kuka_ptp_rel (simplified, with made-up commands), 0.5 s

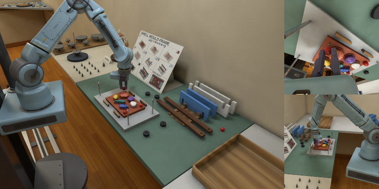R joints -26 44 -38 116 35 43 66, 515 -16 73, -1 0 -100, 86 -50 -1, 17. Torso joints 509. Base. Camera 265 -961 657, 29 78 -55, 94 -35 0

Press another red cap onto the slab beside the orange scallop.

PTP_REL {A1 1.02, A2 2.59, A3 1.39, A4 -0.28, A5 4.87, A6 -2.14, A7 -3.29}
GRIP(0.3)
SET_torso({t1 1.4})
